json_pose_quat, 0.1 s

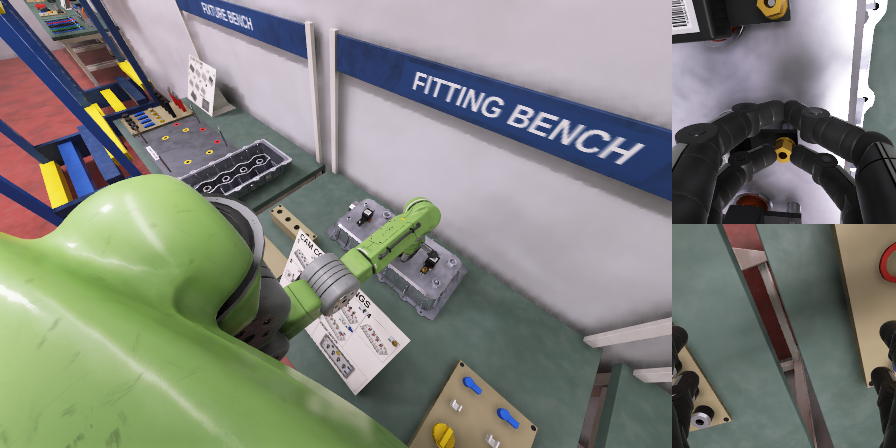R 147 -494 167, 0 0 -100, 42 91 0, 126, tips 18 -74 147, 18 74 147, -18 74 147, -18 -74 147. L 557 94 101, 13 -1 -99, -97 22 -13, 0, tips 19 5 145, 18 -6 145, -18 -12 146, -18 12 147. Base. Head 38 53. Camera 91 44 806, 47 37 -80, 61 -79 0
{"right": {"position": [0.147, -0.494, 0.167], "rotation": [0.000, 0.217, 0.976, -0.002], "gripper": 0.126, "thumb": [0.018, -0.074, 0.147], "index": [0.018, 0.074, 0.147], "middle": [-0.018, 0.074, 0.147], "ring": [-0.018, -0.074, 0.147]}, "left": {"position": [0.557, 0.094, 0.101], "rotation": [0.048, -0.622, 0.780, -0.048], "gripper": 0.000, "thumb": [0.019, 0.005, 0.145], "index": [0.018, -0.006, 0.145], "middle": [-0.018, -0.012, 0.146], "ring": [-0.018, 0.012, 0.147]}, "base": [0.000, 0.000, 0.000], "head": [0.662, 0.925]}

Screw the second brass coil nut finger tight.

{"left": {"position": [0.549, 0.098, 0.100], "rotation": [0.058, -0.425, 0.903, -0.036], "thumb": [0.019, -0.017, 0.131], "index": [0.018, 0.026, 0.123], "middle": [-0.018, 0.023, 0.124], "ring": [-0.018, -0.024, 0.124]}, "head": [0.659, 0.924]}
